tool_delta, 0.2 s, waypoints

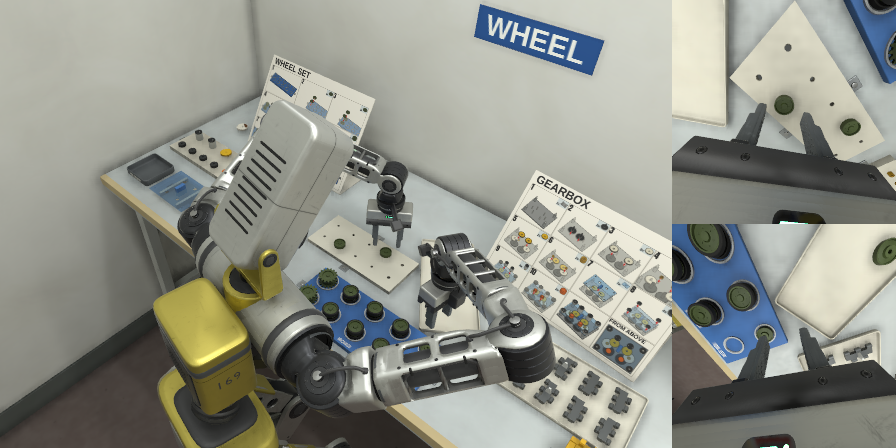R 230 954 727, 0 100 0, 78 0 63, 43. L 136 982 989, 0 100 0, -99 0 13, 49. Base. Camera 1045, 0 68 73, 100 0 0

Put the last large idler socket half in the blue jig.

R519549497500500500500 L500500500500500500500 B500500500
